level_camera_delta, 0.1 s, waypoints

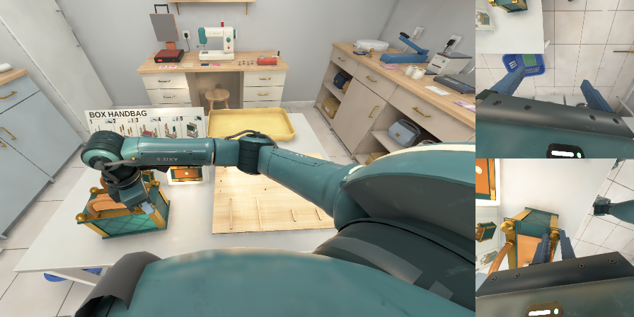R -251 433 237, 0 100 0, 57 0 -82, 20. L -606 157 41, 0 100 1, -17 1 -98, 110. Base. Head -29 46. Camera 583, 0 72 70, 100 0 0

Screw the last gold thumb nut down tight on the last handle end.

R500499500500499500510 L500500500500501500500 B500500500 E501500
